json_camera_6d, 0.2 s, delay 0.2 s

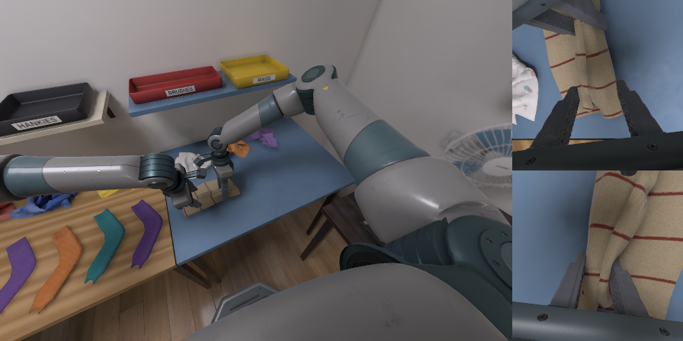R -141 104 739, -6 81 58, -47 -53 70, 32. L -227 100 644, 2 38 92, 37 85 -36, 54. Base. Head -23 49. Camera 651, 0 -65 -76
{"right": {"position": [-0.141, 0.104, 0.739], "rotation": [-0.878, 0.235, -0.416, -0.475, -0.531, 0.702], "gripper": 0.032}, "left": {"position": [-0.227, 0.100, 0.644], "rotation": [0.929, -0.349, 0.126, 0.370, 0.855, -0.363], "gripper": 0.054}, "base": [0.000, 0.000, 0.000], "head": [-0.395, 0.858]}

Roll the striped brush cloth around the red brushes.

{"right": {"position": [-0.142, 0.100, 0.736], "rotation": [-0.896, 0.217, -0.388, -0.442, -0.342, 0.829], "gripper": 0.027}, "left": {"position": [-0.211, 0.110, 0.644], "rotation": [0.903, -0.404, 0.144, 0.423, 0.895, -0.139], "gripper": 0.059}, "base": [0.000, 0.000, 0.000], "head": [-0.395, 0.858]}
